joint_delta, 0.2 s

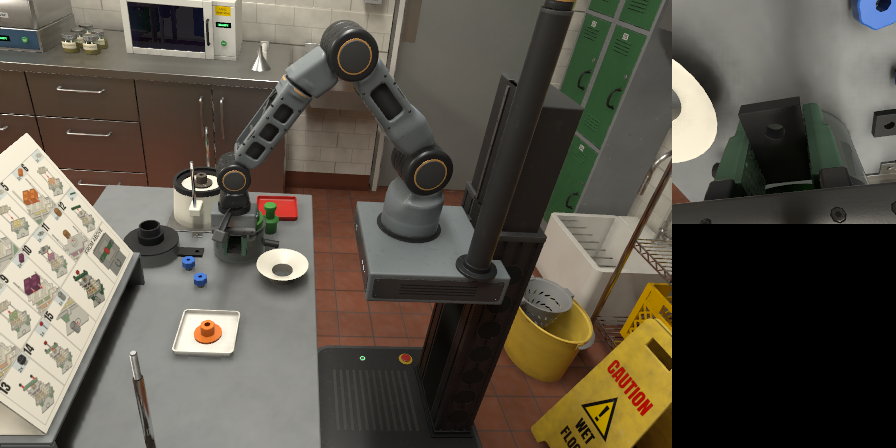R joints -10 32 113 1 35 99, 473 73 886, 0 1 -100, 100 0 0, 30. Torso joints 521. Base. Camera 356 991 1555, -10 -84 -54, -99 6 9

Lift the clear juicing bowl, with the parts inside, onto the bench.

R499500500498500502515 B500500500
